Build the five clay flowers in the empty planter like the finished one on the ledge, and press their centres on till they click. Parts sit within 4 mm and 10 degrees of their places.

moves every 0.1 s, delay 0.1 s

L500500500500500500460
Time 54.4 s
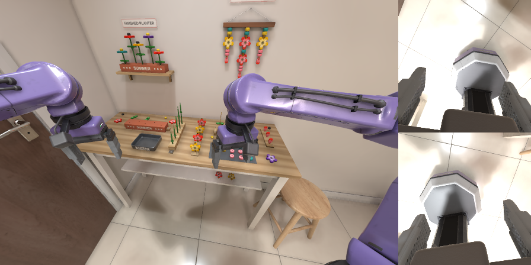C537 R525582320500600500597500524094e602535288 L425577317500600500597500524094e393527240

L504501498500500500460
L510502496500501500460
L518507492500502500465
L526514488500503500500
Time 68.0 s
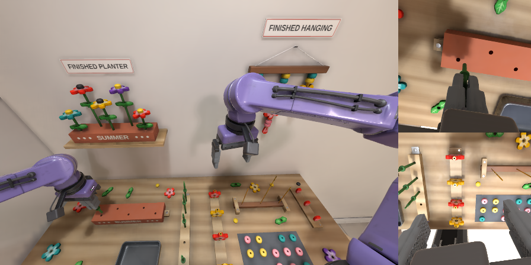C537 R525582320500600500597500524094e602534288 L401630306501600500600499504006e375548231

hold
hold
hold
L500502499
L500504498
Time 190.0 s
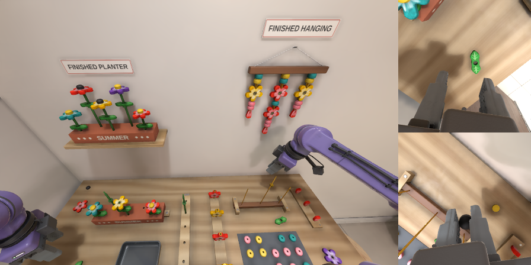C537 R573618340478596517560500580017e631581263 L395629274500600501562500422042e373588194

R426487489500497501500 L500557483500480500500
R426491490500497501500 L500546490500486500500
R426495490500497501500 L500534495
R426498490500497501500 L500520498
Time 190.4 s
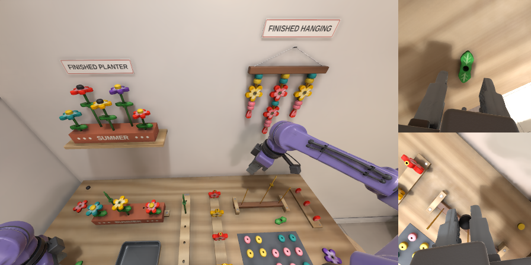C537 R550613337478596516558499582017e627574276 L395648267500600500579500438042e378595185

R425500490500497501500
R425502489500497501500e459477551 L500503500
R425503489500497501500e453479550
R425504488500497501500e448481547
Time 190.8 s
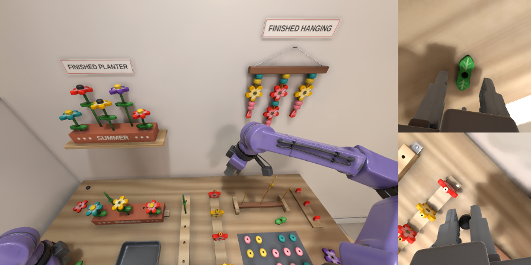C537 R526613333478596515555500584017e616566292 L395653266500600500581500441042e378595184

R425505487500497501500e443483544
R426504486500497501500e439484539
R426503485500497501500e436485534
R426502485500497501500e433487529
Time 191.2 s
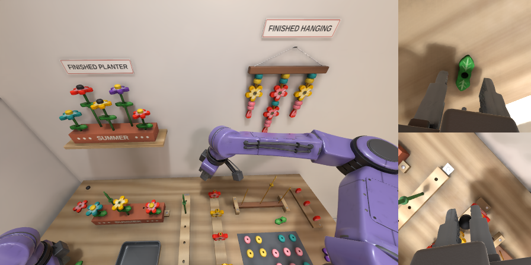C537 R503614329477596514552500585017e598560307 L395653266500600500580500441042e378595184

R426502484500497501500e430490524
R425501484500497501500e429491518
R426501483501497501500e428492512
R426500483501497501500e428495507
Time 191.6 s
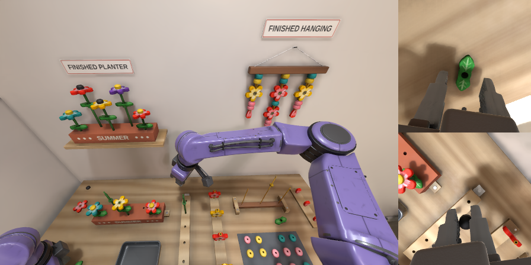C537 R479615323477596513549500587017e576556315 L395653266500600500580500441042e378595184

R426500482501497501500e428499502
R426500482500497501500e428500496
R426500482e428503491
R427501482e430504485
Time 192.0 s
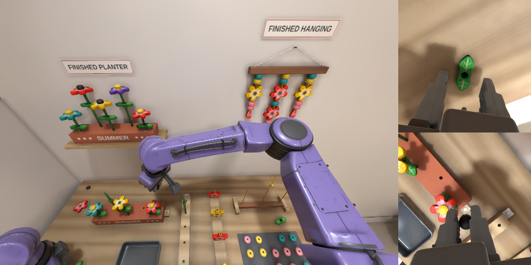C537 R456615317477596513547500588017e552554316 L395653266500600500580500441042e378595184

R429502482e432508481
R437504484e440510479
R448505487e451511480
R463507491
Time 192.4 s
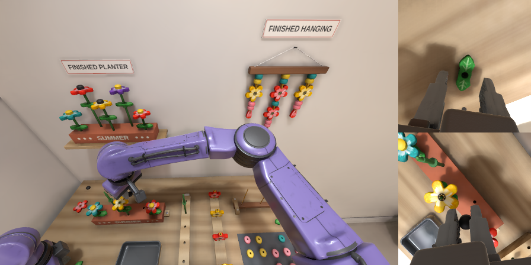C537 R434616311477596512546500589017e530556310 L395653266500600500580500441042e379595184

R477507496
R488505499
hold
hold
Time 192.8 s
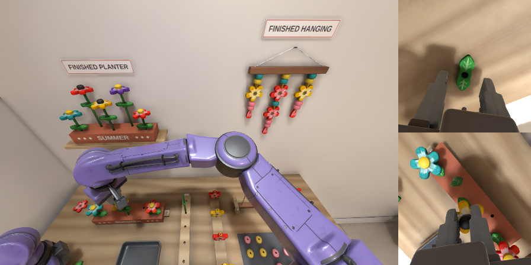C537 R424618308476596512546500589017e521559306 L395653266500600500580500441042e379595184

hold
hold
R503502500
R505504500
R506506499
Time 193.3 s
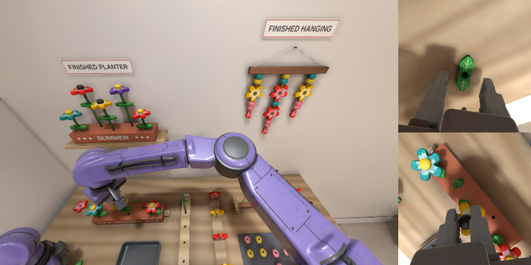C537 R424618308476596512546500589017e520559306 L395653266500600500580500441042e379596184

R506506500
R504506499
R502506500
R500506500
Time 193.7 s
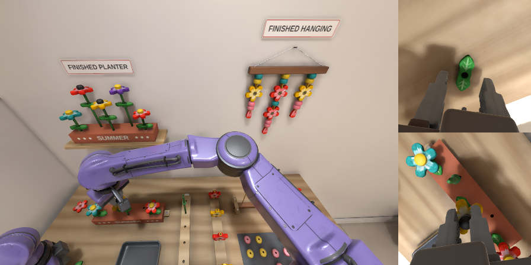C537 R425620308476596513546500589017e522559307 L395653266500600500580500441042e379596184

R500507500
hold
hold
hold
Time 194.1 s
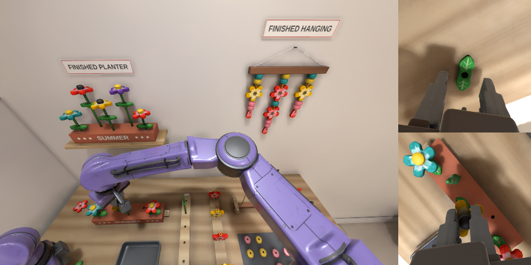C537 R425622308476596512546500589017e522560307 L395653266500600500580500441042e379596184

hold
R503500498
R505500496
R506500496
R504500497500500500510
